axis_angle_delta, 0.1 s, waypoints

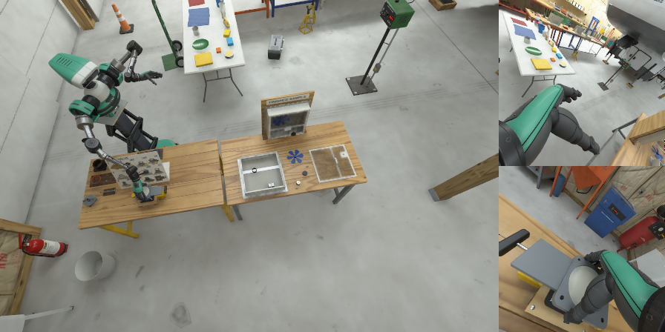R 549 -623 113, 0 0 -100, 39 -92 0, 96, tips 15 -16 121, 21 110 122, 4 108 124, -13 108 121, -28 101 104. L 459 218 484, 89 0 -46, 5 -99 10, 96, tips 15 12 123, 21 -106 124, 4 -106 125, -13 -107 122, -28 -104 102. Base. Camera 1607 -1000 1757, -16 42 -89, 97 23 -7

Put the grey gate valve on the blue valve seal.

right position: -0.1 0.0 0.0; rotation: -0.18 0.98 -0.05 0.5; gripper: 9.6; thumb: -0.2 1.9 0.3; index: -0.1 -1.9 0.5; middle: 0.0 -0.9 0.1; ring: 0.0 -0.5 0.1; little: 0.0 0.0 0.0
left position: -0.1 0.1 0.0; rotation: -0.50 -0.73 -0.46 0.1
base: 0.0 0.0 0.0
